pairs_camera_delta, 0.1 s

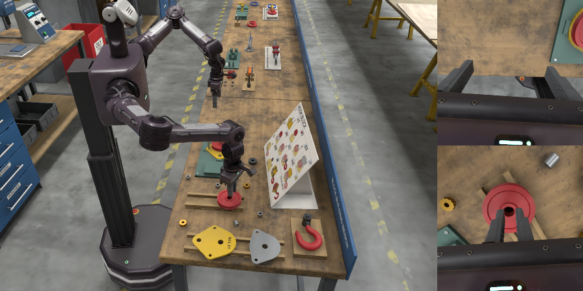R 53 182 1379, 1 80 60, -52 51 -68, 16. L -9 -240 1812, 0 80 60, -17 59 -79, 110. Base. Camera 1920, -1 -80 -60

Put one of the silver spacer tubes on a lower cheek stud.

R: position x=-17 y=-17 z=+27 rotation rx=+0.1 ry=+0.0 rz=+0.0 grip=+23 | L: position x=+0 y=+0 z=+0 | base forward=+0 left=+0 turn_left=+0.0
